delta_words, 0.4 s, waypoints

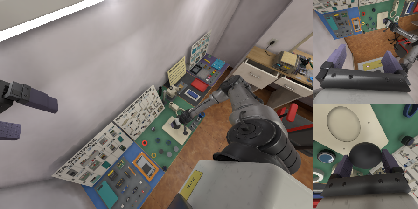R 170 869 257, -29 96 -3, -90 -28 -33, 78. L -277 218 78, 27 96 5, 82 -26 50, 94. Base. Camera 971, 0 89 46, 100 0 0

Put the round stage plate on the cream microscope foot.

R right 38 down 39 near 45 tipnear 2 cw 28 tipright 16 close 12 L right 0 tipaway 0 B500500500
